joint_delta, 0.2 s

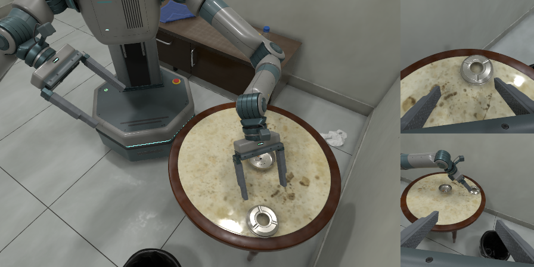R joints 68 34 -41 120 -103 78 13, 610 -38 809, 39 69 -61, 87 -49 1, 128. L joints 57 43 -50 89 39 -76 -136, 809 371 567, 61 9 -79, 16 -99 1, 120. Torso joints 353. Camera 1151 105 1319, -61 12 -78, 19 98 0

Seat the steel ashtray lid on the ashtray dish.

R500500500500500500500500 L533435485375487557452505
